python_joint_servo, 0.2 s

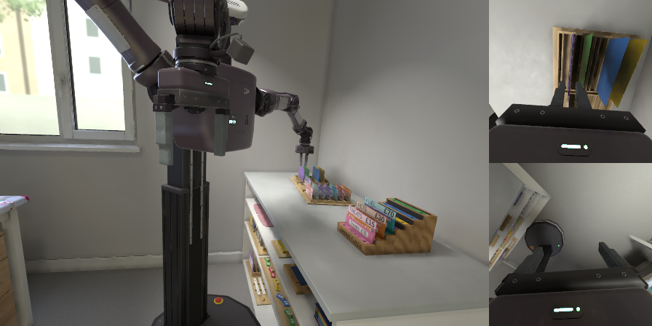R joints 17 135 -9 129 -68 40 126, 314 -379 1137, 0 0 -100, 0 -100 0, 110. L joints -17 98 -86 37 26 58 -125, 75 849 908, 0 -1 -100, 85 53 0, 20. Torso joints 760. Base. Camera 590 -660 1198, -53 82 -19, 83 55 4
right.servo_j([0.298, 2.361, -0.159, 2.253, -1.187, 0.701, 2.206])
right.gripper.move(0.110)
left.servo_j([-0.304, 1.711, -1.495, 0.648, 0.448, 1.017, -2.187])
left.gripper.move(0.020)
torso.move(0.760)
base.move(0.000, 0.000, 0.000)

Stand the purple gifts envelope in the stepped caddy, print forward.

right.servo_j([0.308, 2.364, -0.148, 2.268, -1.191, 0.708, 2.220])
left.servo_j([-0.274, 1.683, -1.518, 0.604, 0.449, 1.037, -2.187])
base.move(0.002, -0.002, -0.001)
